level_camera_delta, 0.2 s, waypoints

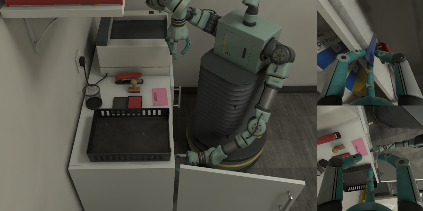R 79 828 1139, 0 100 0, 72 0 -70, 44, tips 0 -30 146, 26 15 147, -26 15 147. L 60 1400 929, -99 12 -8, -12 -99 -1, 24, tips 0 20 146, 17 -10 146, -17 -10 147. Camera 1876, 0 72 70, 100 1 0

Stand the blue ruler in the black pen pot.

R500500500t500501500i500501500m500501500 L496501499500500500501t500500500i500500500m500500500
